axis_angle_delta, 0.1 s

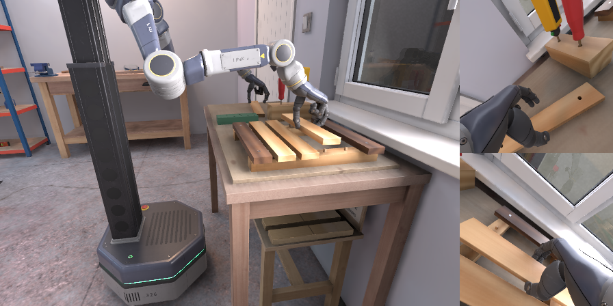R 595 -351 853, 0 2 -100, 100 0 0, 43, tips 15 14 124, 24 72 126, 6 72 125, -10 42 56, -22 41 51. L 577 203 826, -1 -3 -100, -99 15 1, 61, tips 15 -9 125, 23 -84 126, 6 -84 125, -10 -40 66, -21 -39 59. Base. Camera 249 -1036 1065, 13 91 -39, 99 -15 -2

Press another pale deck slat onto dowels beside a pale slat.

right position: -0.1 0.1 -0.8; rotation: -0.49 -0.86 -0.16 0.2; gripper: 2.8; thumb: 0.2 1.9 -0.3; index: -0.1 -1.1 -0.2; middle: -0.1 -0.9 -0.2; ring: 0.0 -0.1 0.1; little: 0.0 0.0 0.0
left position: 0.0 0.0 -1.2; rotation: 0.97 -0.25 0.00 2.1; gripper: 6.1; thumb: 0.0 0.0 0.0; index: 0.0 0.0 0.0; middle: 0.0 0.0 0.0; ring: 0.0 0.0 0.0; little: 0.1 0.0 -0.1
base: 0.0 0.0 0.0
